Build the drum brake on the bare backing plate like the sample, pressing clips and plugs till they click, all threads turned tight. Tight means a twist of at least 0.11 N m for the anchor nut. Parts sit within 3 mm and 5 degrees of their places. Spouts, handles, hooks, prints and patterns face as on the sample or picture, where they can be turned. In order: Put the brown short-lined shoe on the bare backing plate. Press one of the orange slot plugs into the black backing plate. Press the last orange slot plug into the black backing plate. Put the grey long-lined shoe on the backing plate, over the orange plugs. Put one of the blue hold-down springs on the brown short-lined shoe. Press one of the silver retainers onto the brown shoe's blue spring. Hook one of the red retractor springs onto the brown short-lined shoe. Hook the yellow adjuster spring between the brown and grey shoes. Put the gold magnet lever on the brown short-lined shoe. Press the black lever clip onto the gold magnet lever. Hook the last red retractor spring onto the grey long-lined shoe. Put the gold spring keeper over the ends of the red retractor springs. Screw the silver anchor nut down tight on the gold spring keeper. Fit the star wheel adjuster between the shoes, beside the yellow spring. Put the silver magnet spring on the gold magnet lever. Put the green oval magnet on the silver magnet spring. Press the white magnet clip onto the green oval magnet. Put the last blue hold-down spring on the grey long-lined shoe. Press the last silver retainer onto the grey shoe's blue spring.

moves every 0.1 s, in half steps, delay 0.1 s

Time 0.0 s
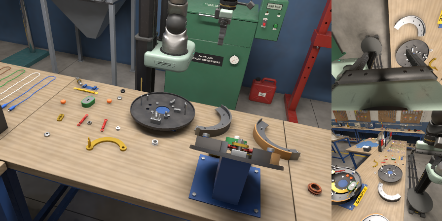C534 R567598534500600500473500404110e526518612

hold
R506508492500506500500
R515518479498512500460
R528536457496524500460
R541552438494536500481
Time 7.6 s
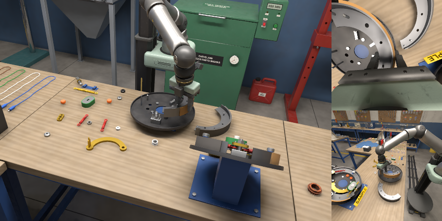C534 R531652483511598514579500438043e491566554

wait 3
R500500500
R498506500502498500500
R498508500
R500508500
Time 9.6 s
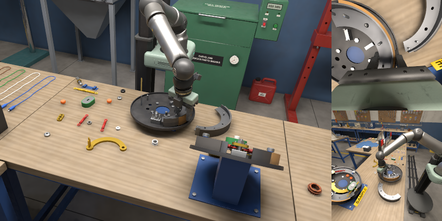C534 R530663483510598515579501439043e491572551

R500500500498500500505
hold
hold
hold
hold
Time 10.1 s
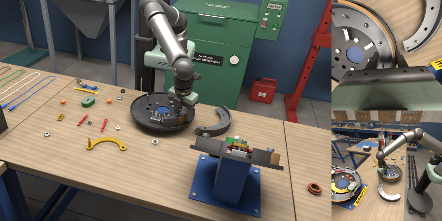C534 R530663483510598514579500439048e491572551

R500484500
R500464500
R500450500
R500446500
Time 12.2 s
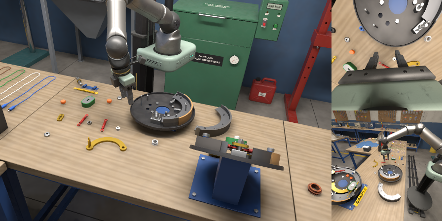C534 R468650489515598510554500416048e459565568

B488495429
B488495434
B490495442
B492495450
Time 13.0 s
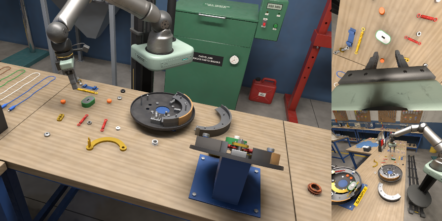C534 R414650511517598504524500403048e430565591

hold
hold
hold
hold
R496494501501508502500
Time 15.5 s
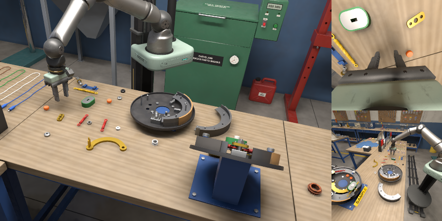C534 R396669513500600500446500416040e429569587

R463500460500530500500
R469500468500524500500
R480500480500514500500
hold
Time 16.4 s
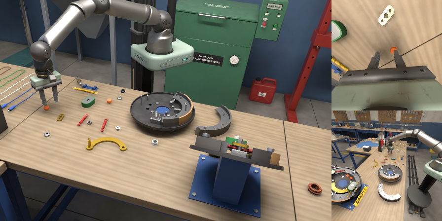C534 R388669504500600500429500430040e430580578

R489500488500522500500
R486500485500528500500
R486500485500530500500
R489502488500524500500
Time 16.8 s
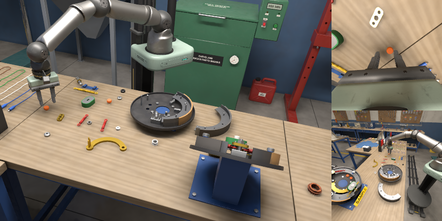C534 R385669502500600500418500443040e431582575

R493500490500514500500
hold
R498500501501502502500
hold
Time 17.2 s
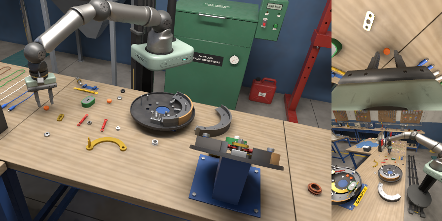C534 R384670500500600500413500451040e431586573

hold
hold
R500514500
R500524500
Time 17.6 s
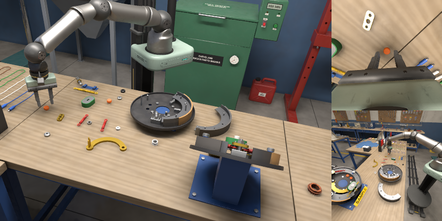C534 R384670500500600500413500451040e432585573

R500524500
R500516500
hold
hold
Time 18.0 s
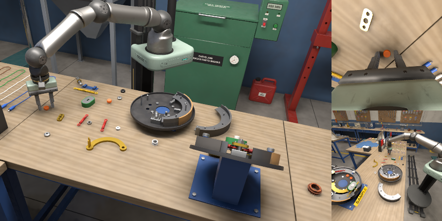C534 R384674500500600501413500451040e431588572

R500500500499500498460
hold
hold
hold
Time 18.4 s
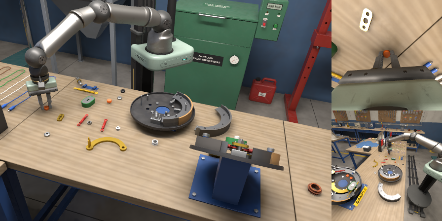C534 R384674500500600500413500451020e431588573

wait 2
R500484500
R504462499
R520436500e506452515
R537422500e513434520
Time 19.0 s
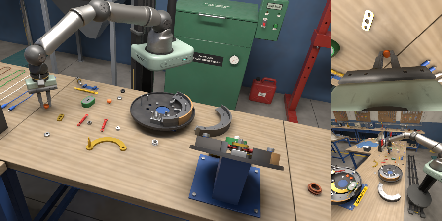C534 R384670500500600500413500451020e432586573

R560426500e523422521
R580440498e532420519
R593456498e535426517
R598468497e535436514
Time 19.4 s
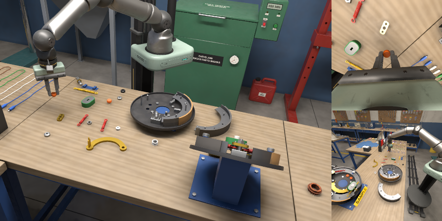C534 R397655500500600500413500451020e436569577

R602478497e537444510
R603486498e539452506
R603492498500500500500e538458501
R603496498e539464499
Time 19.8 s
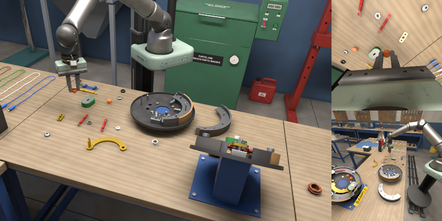C534 R420650500500600500413500451020e445556580

R603498498e539468496
R602500497e540472493
R605500497e540476490
R603500498e540480490
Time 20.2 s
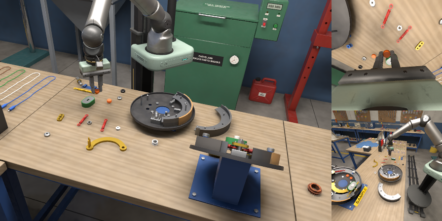C534 R443649499500600500413500451020e454548579

R603498498e542482489
R602500497e540484487
R602504497e541488485
R602508499e541492482
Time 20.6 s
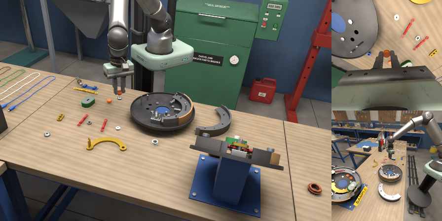C534 R466649499500600500413500451020e463544577

R598518497e538500477
R588530497
R564542500
R540544500
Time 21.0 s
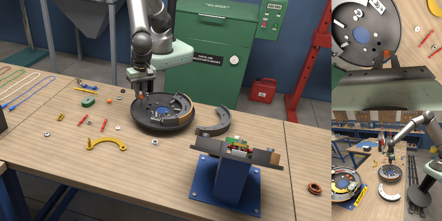C534 R488653498500600500413500451020e472543572

R519536498
R507524500
R500512500
hold
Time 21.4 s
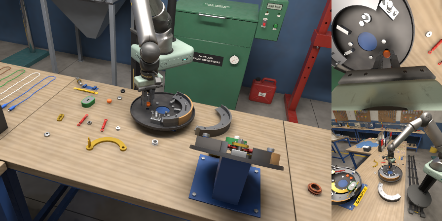C534 R493661498500600500413500451020e474547567

hold
hold
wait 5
R501506502
R500510503
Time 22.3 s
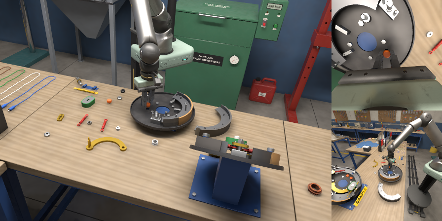C534 R493662498500600500413500451020e474547567

R498512501
R500512500
R502512499
R500514500
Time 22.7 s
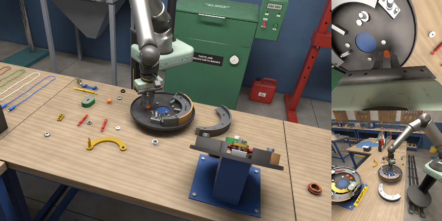C534 R493664499500600500413500451020e474548566

R500518500
R500524500
R500530500
R500534500
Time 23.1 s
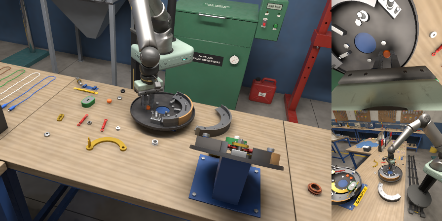C534 R493666499500600500413499451020e474548565

R500534500
hold
hold
R500532500
hold
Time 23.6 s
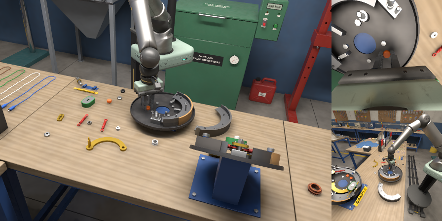C534 R493666499500600499413499451020e474549565

hold
R500520500
R500508500
R500502500
R500498500
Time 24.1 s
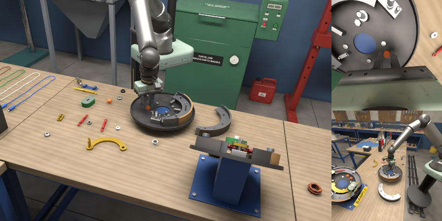C534 R493666499500600499413500451020e474549565

R500496500
hold
hold
R500496500500500500510
R500496500500500500507
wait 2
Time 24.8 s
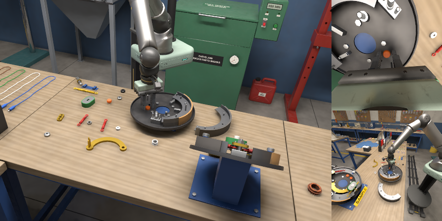C534 R493666499500600499413499451028e474548565

hold
hold
R500470500
R494438502500504500500e494472529
R474434515500518500500
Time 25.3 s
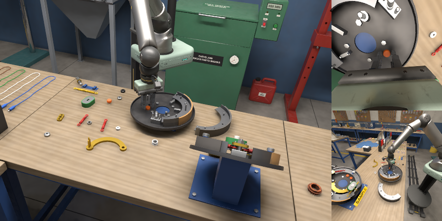C534 R493663498500600500413500451027e474547566

R447450527502534499513
R426472538502548499500
R412492546500558500500
R406500548500562500500
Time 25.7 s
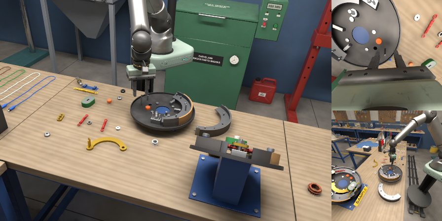C534 R482652504500600500404500474040e472539576

R406500548500562500500
R405504546500562500500
R409514545500562500500e477498522
R421534538500552500500
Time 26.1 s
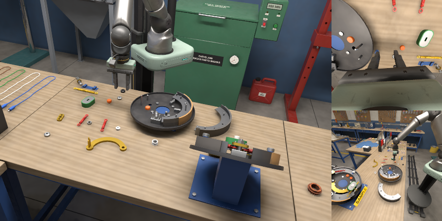C534 R461652514500600500402500522040e469535584

R438554531500540500500
R468564517501522502500
R491560504
R500544500500500500500
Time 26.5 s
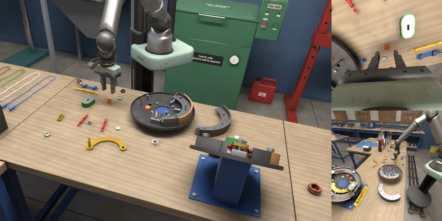C534 R448663521500600500414500551040e463539583

R500526500
R500512500
hold
hold
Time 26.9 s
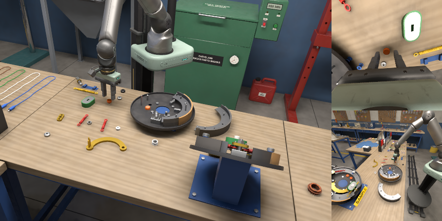C534 R448669521500600500414500551040e462542579

hold
hold
R500512500
R500524500
R500524500
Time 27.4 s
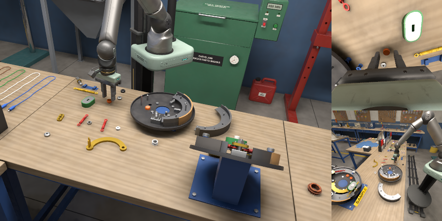C534 R448671521500600500414500551040e462543578

R500516500
R500510500
hold
hold
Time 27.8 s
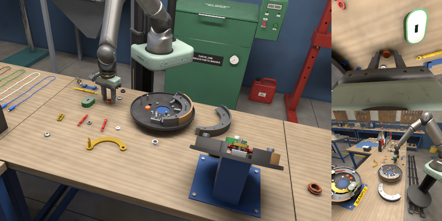C534 R448675521500600500414500551040e461545576

R500498500500500500460
hold
hold
hold
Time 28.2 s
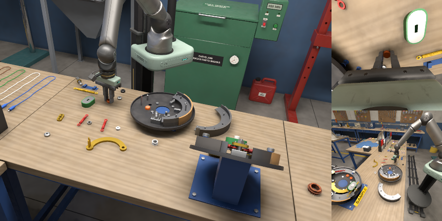C534 R448674521500600500414500551019e461545576

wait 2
R500484500
R500464500
R501438502
R506416498e518460541
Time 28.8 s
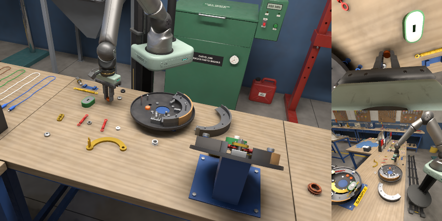C534 R448671521500600500414500551019e462543578

R527414493e527462537
R551428485e538468524
R575452477e542478506
R587472473e541488492
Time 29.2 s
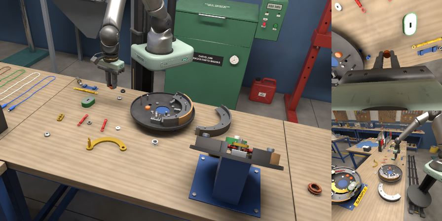C534 R454653519500600500414500551019e468534586

R595488470e538494481
R596496468e536500478
R595500470e535504477
R594504472e535508474
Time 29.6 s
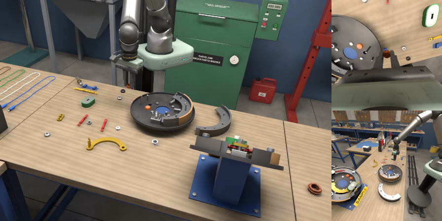C534 R474649513500600500414500551019e477533583

R588516474500502500500e531514467
R575532477e524520462
R544544485e514522465
R514550495
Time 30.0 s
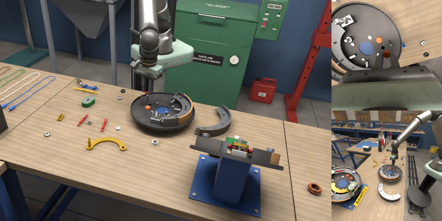C534 R494653507499600500414499552019e484536576

R502540499
R500524500
R498510501
hold
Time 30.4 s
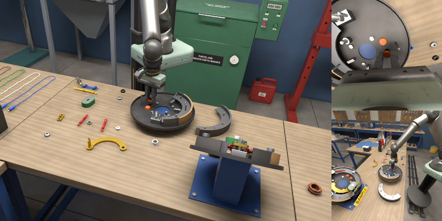C534 R496661507500600500414500552019e485540571

R500500500
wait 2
R500504500
R502510499
R502512499
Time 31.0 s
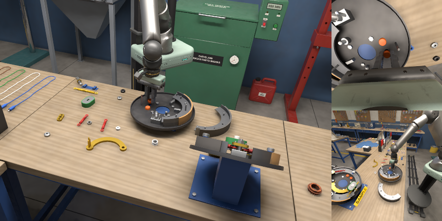C534 R495662507500600500414500552019e485540570

R500512500
R500512500
R500514500
R500518500
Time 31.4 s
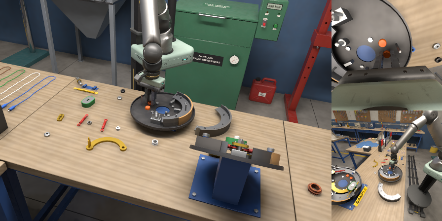C534 R496665506500600500414500552019e485541569

R500526500
R500532500
R500536500
R500538500
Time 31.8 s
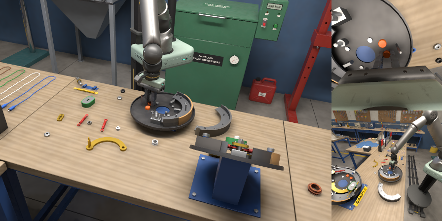C534 R496666506499600500414500552020e485542568

hold
R500532500
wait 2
R500520500
R500508500
R500502500
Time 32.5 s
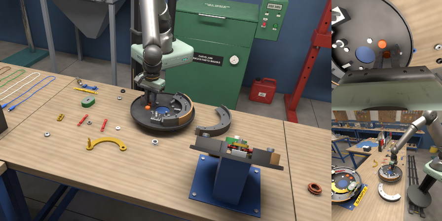C534 R495666506500600500414500552020e485542568

R500496500
hold
hold
hold
R500496500500500500510
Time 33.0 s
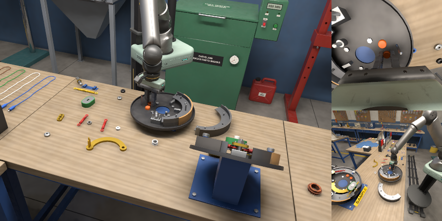C534 R495666506500600500414500552020e485542568

R500496500500500500507
hold
hold
hold
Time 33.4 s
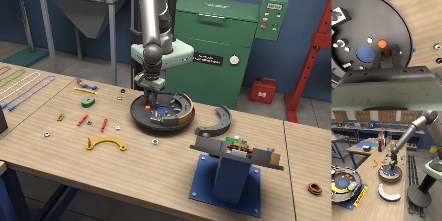C534 R495666506500600500414500552027e485542568

hold
R503484500500498500500
R509466498500492500500
R528458491500470500500
R548460484503446500534
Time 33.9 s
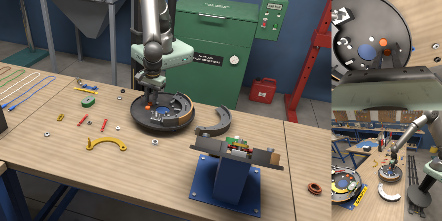C534 R496662506500600500413500549027e485540570

R557472483501434502500e499504496
R561486482500432500500
R560496483500434500500
R561498482500432500500
